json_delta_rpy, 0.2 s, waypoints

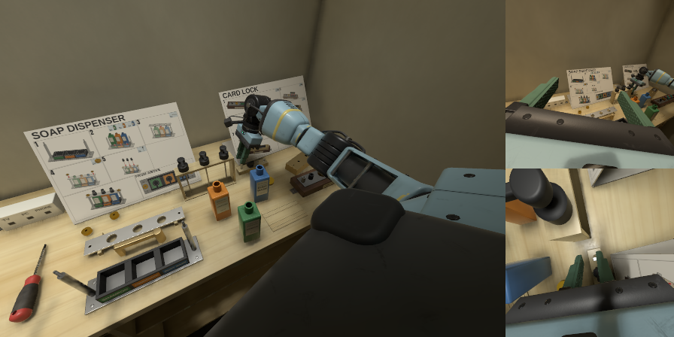R 629 -420 80, 9 33 -94, 97 -26 0, 24. L 474 284 421, 76 -65 -7, -65 -75 -14, 110. Base. Head -43 42. Camera 166 -56 560, 55 -50 -67, -68 -74 0

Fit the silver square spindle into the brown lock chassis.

{"right": {"position": {"x": 0.6, "y": -0.8, "z": -0.6}, "rotation": {"roll": 0.0, "pitch": 0.0, "yaw": -0.1}}, "left": {"position": {"x": -0.1, "y": 0.0, "z": 0.2}}, "head": {"pan": 0.1, "tilt": 0.0}}
